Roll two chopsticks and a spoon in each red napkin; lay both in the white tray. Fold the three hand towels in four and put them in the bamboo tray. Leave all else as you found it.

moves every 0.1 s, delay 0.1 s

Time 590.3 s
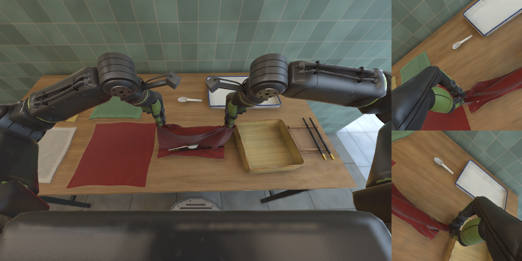C557 R532598321494596473499527596000t513534625i523546624m508548625r490543556l478542551e611551296 L474596323507596473501473404000t515462625i524452625m507451626r490457556l478458551e399569296 E500557

R500487503502500500500 L500487503503500500500e500487503
R500487503503500500500 L500488503503500501500e498485503
R500488504504500500500 L500488504503500500500e499487502
R500489504504500500500 L500488504503500500500e500491502
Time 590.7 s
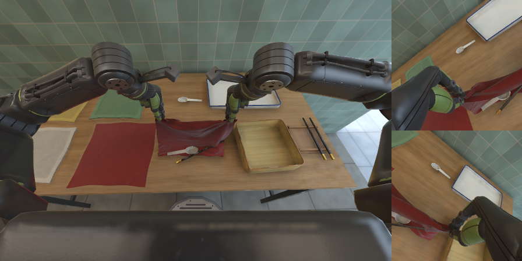C557 R532593323494597477499523597000t513534625i523546624m508548625r490543556l478542551e610548296 L474591325507597478501478403000t515462625i524452625m507451626r490457556l478458551e399564297 E500557

R500489504503500501500 L499488504504500500500
R500489504503500501500 L500489504504500500500
R500489504504500500500 L500490504504500500500
R500490504504500500500 L500491504503500500500
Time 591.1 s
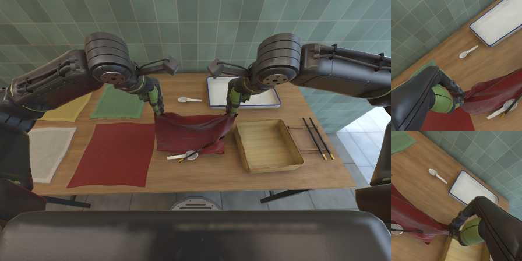C557 R532588325493598482499518598000t513534625i523546624m508548625r490543556l478542551e611546296 L474587327507598483501483402000t515462625i524452625m507451626r490457556l478458551e399561297 E500557

R500492503503500500500 L500492503503500500500
R500495501 L500495502
hold
R500499499
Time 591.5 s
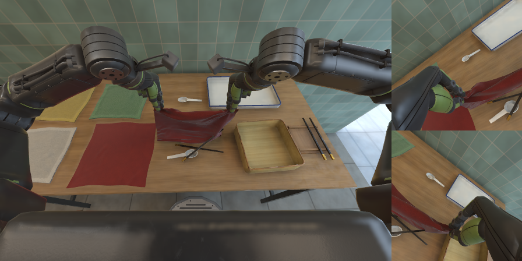C557 R532586327493599486499514599000t513534625i523546624m508548625r490543556l478542551e610545296 L474584329507599486501486401000t515462625i524452625m507451626r490457556l478458551e399560298 E500557

hold
L500499498
hold
hold
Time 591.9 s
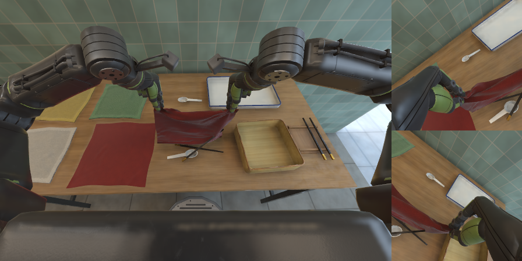C557 R532586327493599486499514599000t513534625i523546624m508548625r490543556l478542551e610545296 L474584329507599486501486401000t515462625i524452625m507451626r490457556l478458551e399560298 E500557

hold
hold
hold
hold
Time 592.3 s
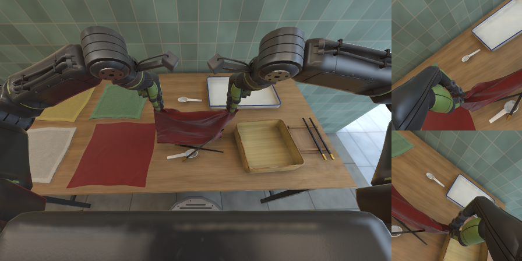C557 R532586327493599486499514599000t513534625i523546624m508548625r490543556l478542551e610545296 L474584329507599486501486401000t515462625i524452625m507451626r490457556l478458551e399560298 E500557

hold
hold
hold
hold
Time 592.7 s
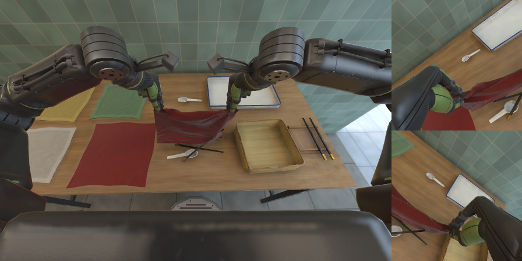C557 R532586327493599486499514599000t513534625i523546624m508548625r490543556l478542551e610545296 L474584329507599486501486401000t515462625i524452625m507451626r490457556l478458551e399560298 E500557

hold
hold
R499503503501500500500 L499503503501500500500
R499507508502500500500 L498507507
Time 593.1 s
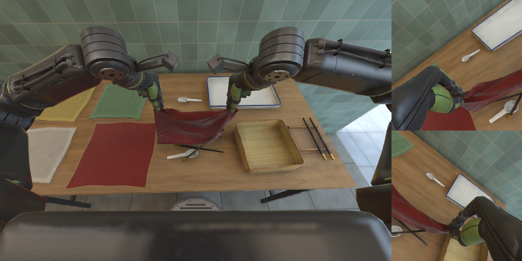C557 R532586327493599486499514599000t513534625i523546624m508548625r490543556l478542551e610545296 L474584329507599486501486401000t515462625i524452625m507451626r490457556l478458551e399560298 E500557

R498509510502500500500 L498510509502500500500
R498509510 L498510510
R498510510502500500500 L498510510502500500500
R498510511503500500500 L498510510502500500500
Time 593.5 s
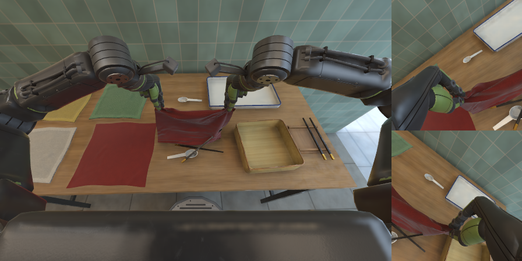C557 R531591332493599489499511599000t513534625i523546624m508548625r490543556l478542551e609548297 L473590334507599489501489401000t515462625i524452625m507451626r490457556l478458551e398563296 E500557

R498511511 L498510511502500500500
R498511512502500500500 L498511512502500500500
R499511513503500500500 L498512512503500500500
R499511513503501500500 L498511512503500500500
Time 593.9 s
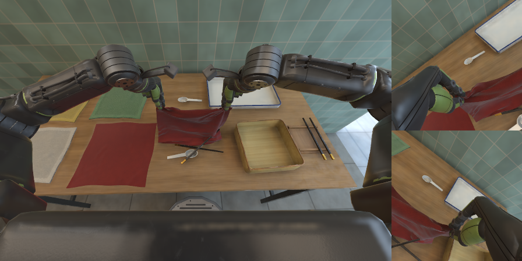C557 R531596338494599491498509600000t513534625i523546624m508548625r490543556l478542551e608551298 L472594339507599491501491400000t515462625i524452625m507451626r490457556l478458551e398565296 E500557

R498511512503501500500 L499512512503500501500
R498512513503500501500 L498513513
R498513514 L498513513503500500500
R499513514502500500500e495505503 L499513513
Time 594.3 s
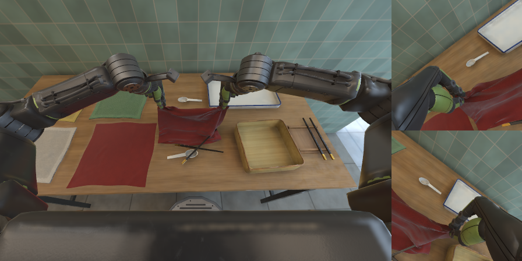C557 R530601344493600495499505600000t513534625i523546624m508548625r490543556l478542551e607554299 L471600346506600495501495400000t515462625i524452625m507451626r490457556l478458551e398567295 E500557

R498513513503500500500e495505503 L498513514503500500500
R498513514504500500500e495506503 L498513514503500500500
R498514514503500500500 L498514513503500500500
R498513514503500500500 L499513514503500500500
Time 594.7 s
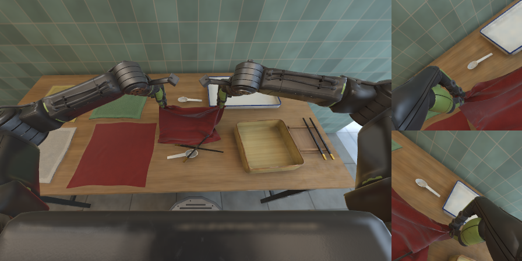C557 R529609352493600499499501600000t513534625i523546624m508548625r490543556l478542551e604557300 L470607353507600499501499400000t515462625i524452625m507451626r490457556l478458551e398571294 E500557

R499513514503500500500 L499513515504500500500e503503501
R499513515503500500500 L498514514
R499512515503500500500 L498512514503500500500
R499512515503500501500 L499512515503500500500
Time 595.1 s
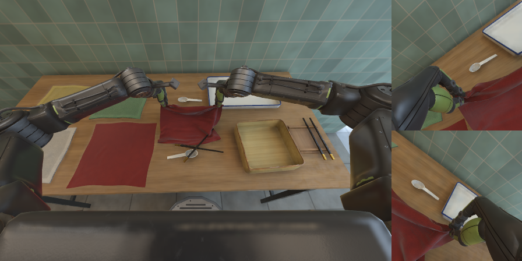C557 R529614358493600503499497600000t513534625i523546624m508548625r490543556l478542551e603560301 L470613359507600503501502400000t515462625i524452625m507451626r490457556l478458551e399572294 E500557

R499511515503500501500 L499511516503500500500
R499511515503500500500 L499511515503500500500
R499509516503500500500 L499510515503500500500
R499509516503500500500 L499509516503500500500
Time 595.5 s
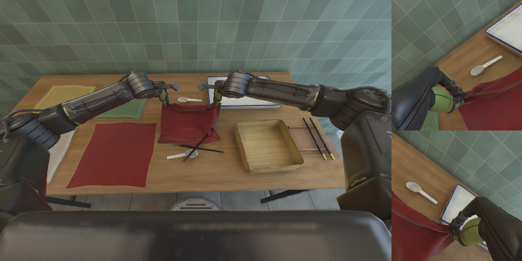C557 R528620365493600507499493600000t513534625i523546624m508548625r490543556l478542551e600564302 L469618367507600507501507400000t515462625i524452625m507451626r490457556l478458551e401575295 E500557

R499508516503500500500 L499508516503500500500
R499508516503500500500 L499508516503500500500
R499507516503500500500 L499508515503500500500
R499507515502500500500e490502505 L500508515
